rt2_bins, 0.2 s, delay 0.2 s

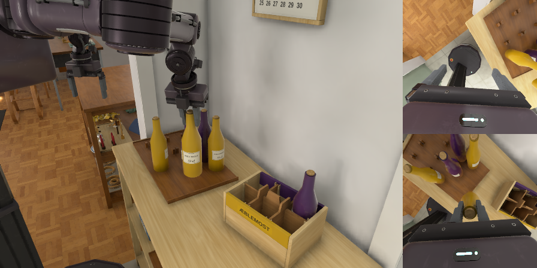R 389 -331 292, 23 11 -97, 40 -92 -1, 28. L 305 107 304, -1 0 -100, 49 -87 0, 110. Base. Camera -167 -887 660, 65 60 -47, 67 -74 -3

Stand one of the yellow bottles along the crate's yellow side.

0 128 93 139 128 128 103 253 128 128 128 128 128 128 0 128 128 128
